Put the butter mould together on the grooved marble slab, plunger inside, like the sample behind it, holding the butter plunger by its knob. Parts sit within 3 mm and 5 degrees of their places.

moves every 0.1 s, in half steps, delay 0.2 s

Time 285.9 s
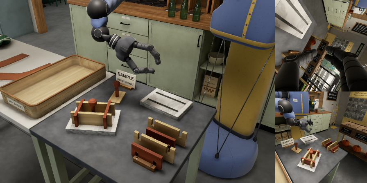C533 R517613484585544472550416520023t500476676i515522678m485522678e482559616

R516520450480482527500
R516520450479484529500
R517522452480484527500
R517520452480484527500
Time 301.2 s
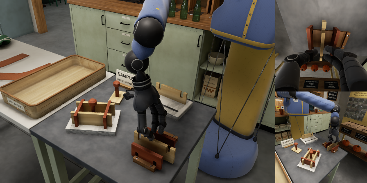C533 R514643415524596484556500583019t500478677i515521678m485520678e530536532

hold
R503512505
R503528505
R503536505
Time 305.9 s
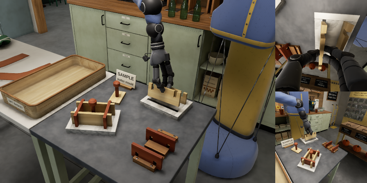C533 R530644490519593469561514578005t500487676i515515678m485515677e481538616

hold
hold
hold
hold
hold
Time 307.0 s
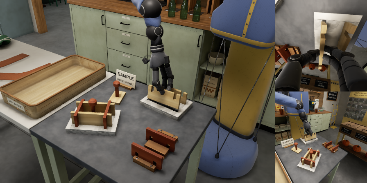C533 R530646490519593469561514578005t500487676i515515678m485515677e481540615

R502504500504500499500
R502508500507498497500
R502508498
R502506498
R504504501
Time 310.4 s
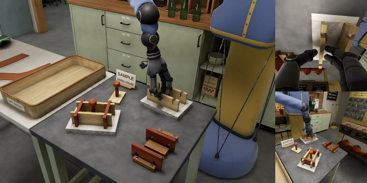C533 R529650488525596485561496579022t500477676i515521678m485522677e484539602

R493468412498498498500
R493486398496498497500
R492496394494498499500
R491498396494498499500
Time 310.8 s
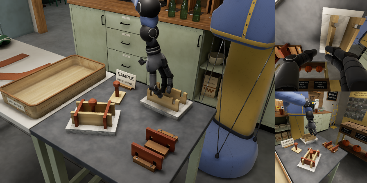C533 R527640473527595484560497580024t500476676i515522678m485523677e489534589

R491500398494498499500
R491504398494498499500
R491508398494498499500e552510411
R493510402
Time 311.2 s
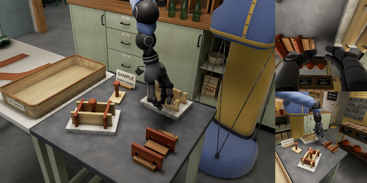C533 R525640453529594482558498581024t500476676i515522678m485523677e495535575

R495510412496498501500
R496514433496498501500
R496512457496500501500
R498512475
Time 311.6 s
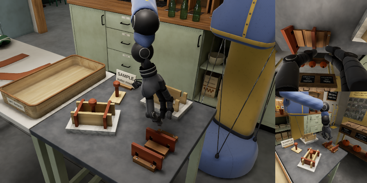C533 R523643432531593481556499583024t500476676i515522678m485523677e507537556

hold
hold
R504498501
R504498501498500500500
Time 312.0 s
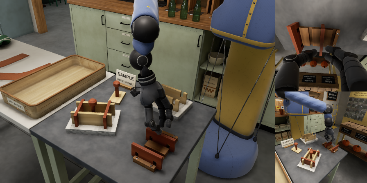C533 R522645426531593479556500583024t500476676i515522678m485523677e512539550

hold
hold
R502512498
R502528498
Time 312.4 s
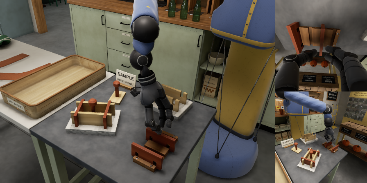C533 R522645426531593478556501583024t500476676i515522678m485523677e511539551

R504538501
R502536500
R502530500
R504520501
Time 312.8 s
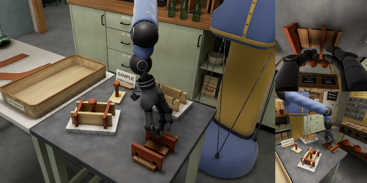C533 R522651425531593478556501583024t500476676i515522678m485523677e512542550

hold
hold
R502496500
R502498500
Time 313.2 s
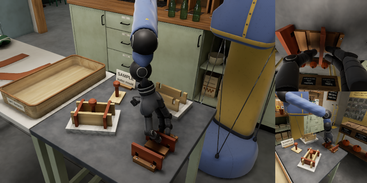C533 R522656425531593478556501583024t500476676i515522678m485523677e512546550

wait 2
Rt500504500i500496500m500496500
hold
Rt500504500
Rt500504500i500496500m500496500
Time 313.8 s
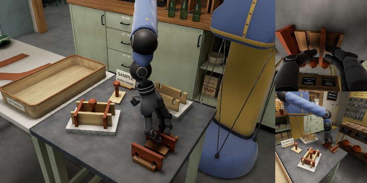C533 R522656425531593478556501583023t500476676i515521678m485522677e513546550

Rt500504500i500496500
Rt500504500i500496500m500496500
Rt500504500i500496500m500496500
Rt500499500i500501500
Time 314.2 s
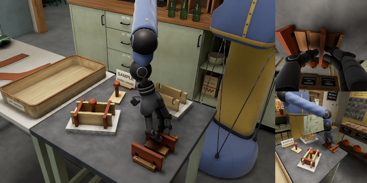C533 R522656425531593478556501583012t500482676i515517678m485518677e512546550

Rt500501500i500499500m500501500
Rt500512495i500491496m500493497
Rt500524488i500482492m500484493
Rt500530483i500475488m500477489
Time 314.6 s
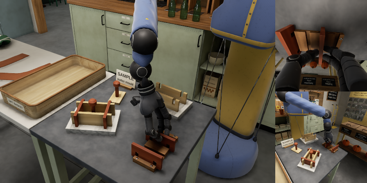C533 R522656425531593478556501583010t500482677i515516678m485515678e512546550

R504488501
R504470501t500527485m500477490
R503444507500504502500
R508420515500510500500
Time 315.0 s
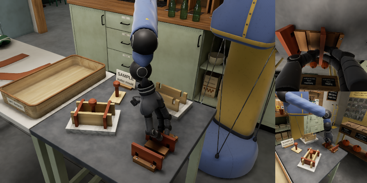C533 R522655425531593478556501583005t500486675i515514677m485515677e512545550

R514412528498520500500
R520416539494528499500
R523430548494534499500
R525446550494536499500
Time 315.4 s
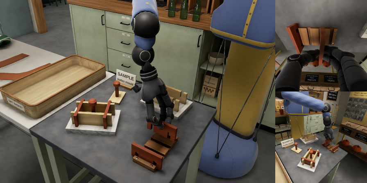C533 R523641428528593475563502578005t500486675i515514677m485514677e506538558

R527458549494536499500e461502571
R527466549494536499500e466502566
R527470549494534499500
R527474551494534499500
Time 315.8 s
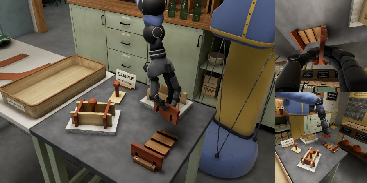C533 R528628440518591463583506556005t500486675i515514677m485514677e493536579

R526482553496536499500
R525482550496536501500
R527484547495534503500
R527488547495534503500
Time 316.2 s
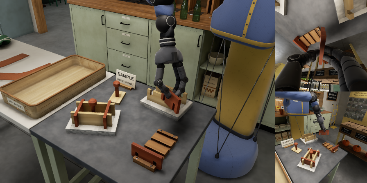C533 R532623449509589456594508534005t500486675i515514677m485514677e489537588

R527490549495536503500e496492512
R527492549497536504500e500486502
R527494547497536504500e505486491
R527496547497536504500e509470483
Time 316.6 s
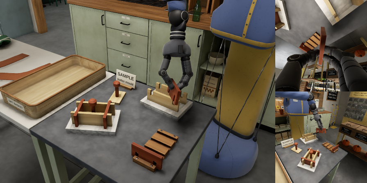C533 R537621460494588452599511508005t500486675i515514677m485514677e488536592

R527506549497536504500e517450470
R525498546497536506500e524424459
R527504547499536506500e535422445
R527508547501536506500e544420434
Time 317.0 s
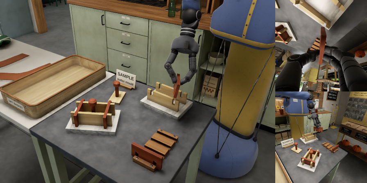C533 R542621470479586453597513481005t500486675i515514677m485514677e489529589

R527514547501536506500e554422425
R527518547501536506500e563428418
R524526544501534506500e567436417
R519534537501530504500e568448421
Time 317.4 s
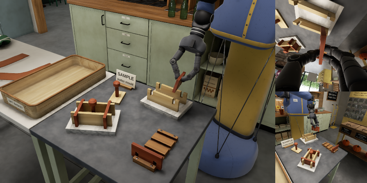C533 R547623480464584458588516456005t500486675i515514677m485514677e498512576

R514538526501522504500t500527486m500477489e560460434
R508534513e547468455
R503522505502504500500e528474478
Re509486495
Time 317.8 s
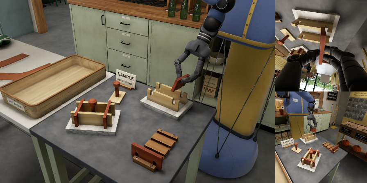C533 R550630488453582466577518438005t500486675i515514677m485514677e512500559

hold
hold
R504498499502500500500
hold
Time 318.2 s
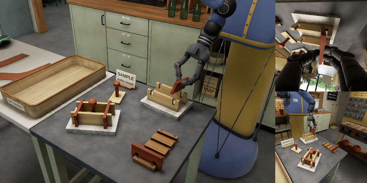C533 R550633489453582468575519437005t500486675i515514677m485514677e517496556

hold
hold
hold
hold
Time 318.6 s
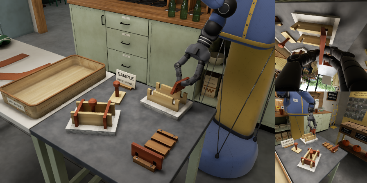C533 R550633489453582468575519437005t500486675i515514677m485514677e517496556

hold
R500502500498498498500
R498506500497498495500
R496506499495498495500
R496506497496498497500
R499506496
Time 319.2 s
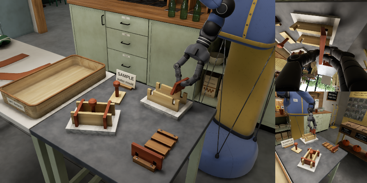C533 R550634489454583467576517438005t500486675i515514677m485514677e515498558

R501506494
R503506496502500498500
R502506500505500497500
R502504502505500497500
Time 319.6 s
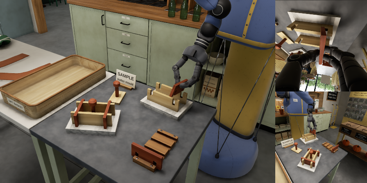C533 R549636488456583465577515438005t500486675i515514677m485514677e513500559

R500504500505500495500t500526486m500476488
R499502494507500495500
R496500489509500493500
R496500489509500493500
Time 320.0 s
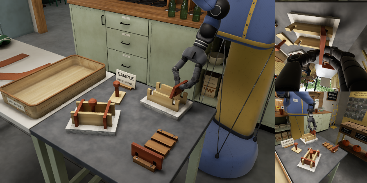C533 R548638488458585468577515439005t500486675i515514677m485514677e511501561

R499502494509500493500
R501504496509500493500
R501506496507500493500
R500508498505500495500
